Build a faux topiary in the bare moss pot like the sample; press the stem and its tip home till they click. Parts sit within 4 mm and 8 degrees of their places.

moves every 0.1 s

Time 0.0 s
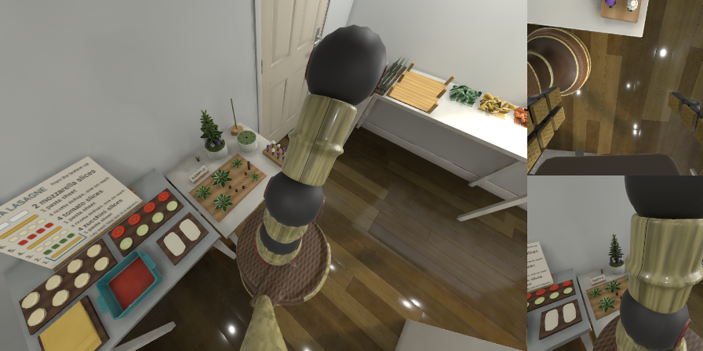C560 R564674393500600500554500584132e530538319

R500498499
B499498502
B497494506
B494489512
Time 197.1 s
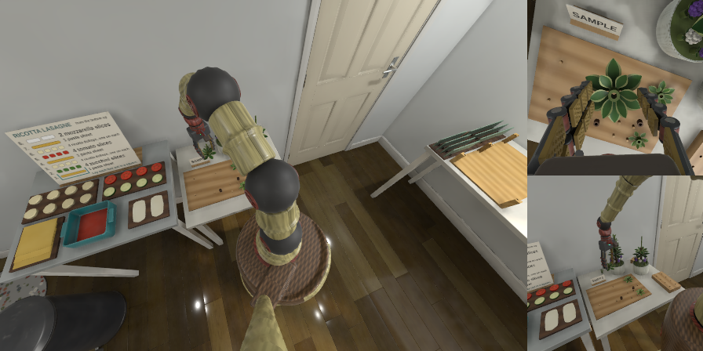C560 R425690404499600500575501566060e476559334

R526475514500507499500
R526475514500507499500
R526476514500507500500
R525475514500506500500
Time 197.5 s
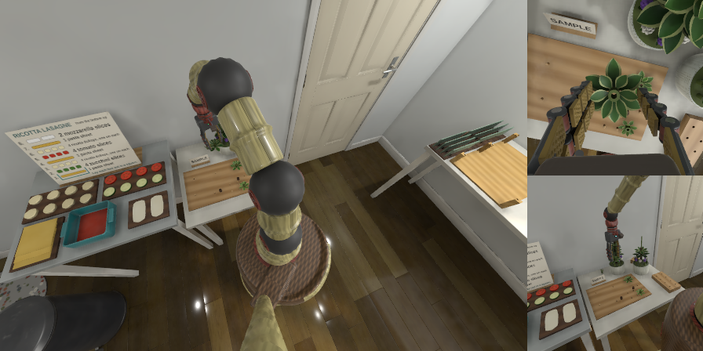C560 R436680410499600500582501558060e483555334

R526475514500506499500
R526476514500506499500
R526476514500506500500
R526476514500505500500
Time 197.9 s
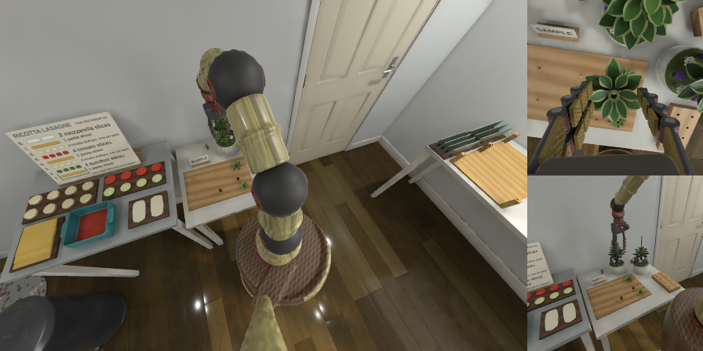C560 R447670417499600500586501550060e489552334

R526476513500504499500
R526476513500504499500
R526476514501504499500
R527477514501503500500
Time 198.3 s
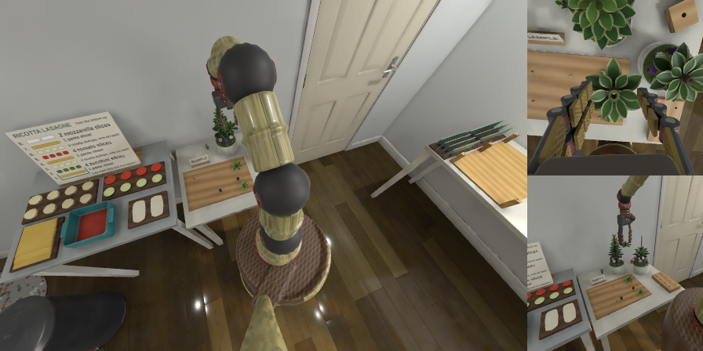C560 R458661424499600500589500545060e494549334

R527477514500503500500
R527478514
R526480514500502499500
R523483513
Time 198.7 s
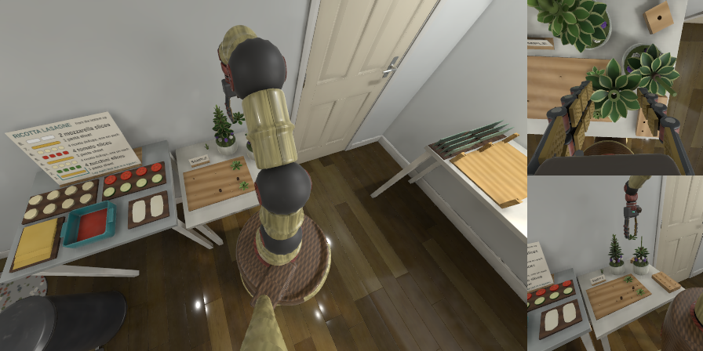C560 R469652431499600500591501542060e498548335

R519489509
R511494505
R506498501
R502500499
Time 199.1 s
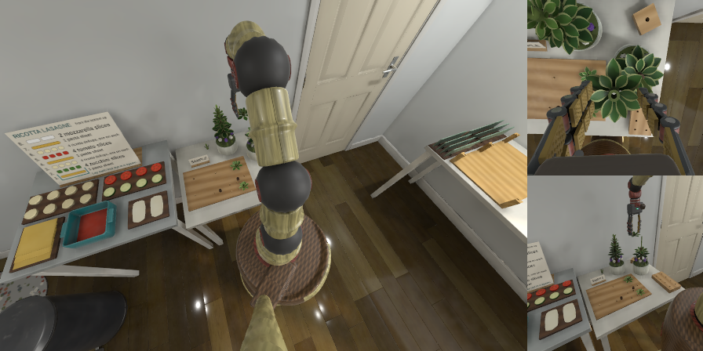C560 R475649434500600500591500541060e500548336

hold
hold
hold
R504497499
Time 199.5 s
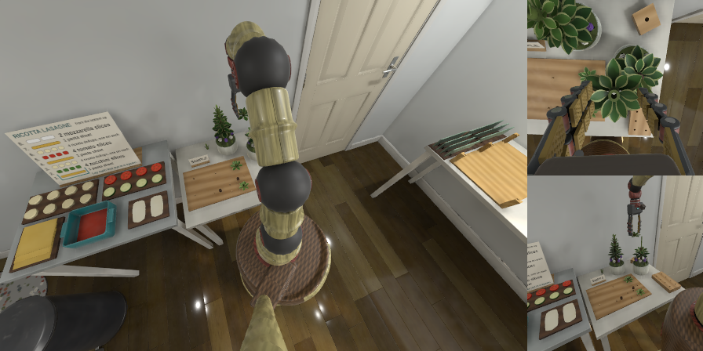C560 R475650434500600500591500541060e500548336

R509497501
R516497503
R523498504
R526498505
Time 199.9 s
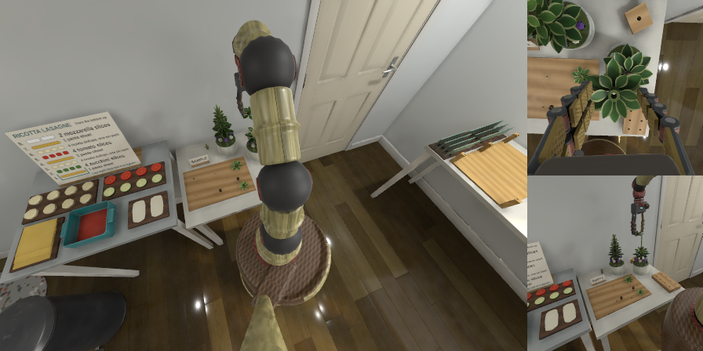C560 R483650436499600500591501541060e502548337

R525499505
R518502503
R510506501
R503508499
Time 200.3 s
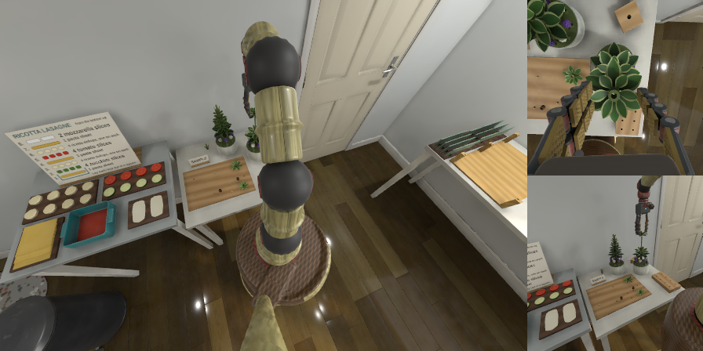C560 R489652438500600500591500541060e504549339

R500508498
R500509498
R501512498
R501519499
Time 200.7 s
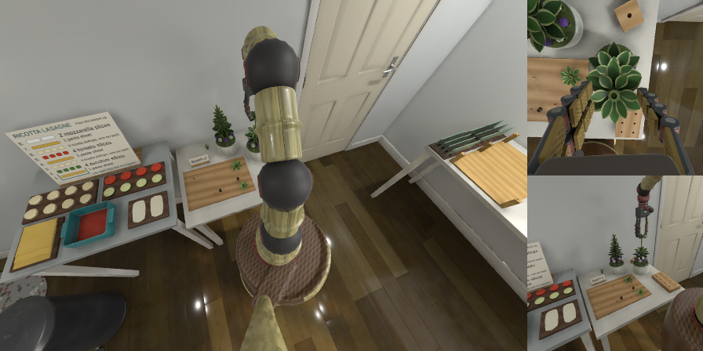C560 R489657438500600500591500541060e505550340

R500526499
R500532499
R500533499
R500528498
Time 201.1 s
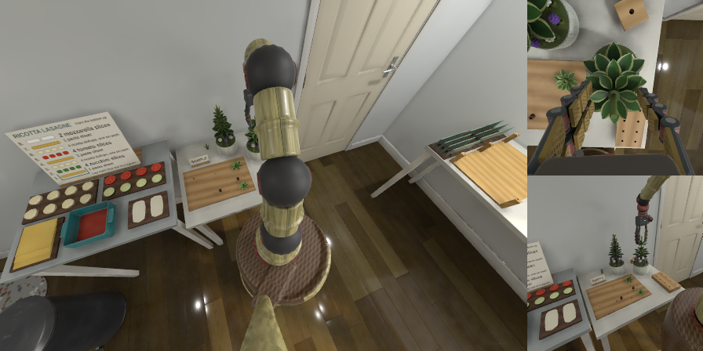C560 R489672437500600499591500541061e504555344

R500520498
R500511498
R500505498
hold
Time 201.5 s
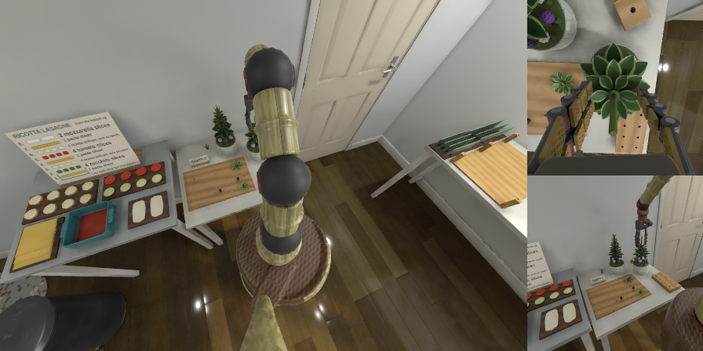C560 R489676437500600500591500541061e503557346

hold
R501500499500500500519
hold
hold
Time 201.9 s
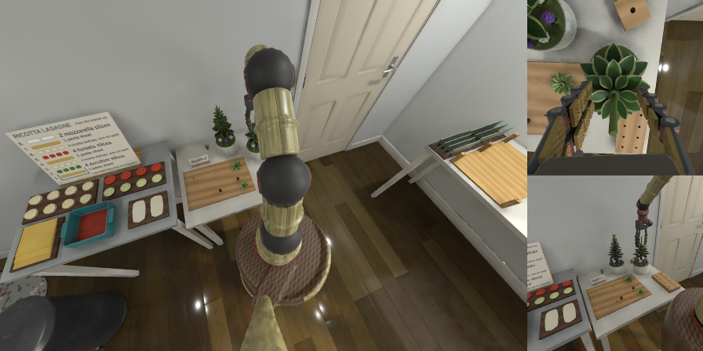C560 R489677438500600500591500541062e504557346

hold
hold
R500497498
hold
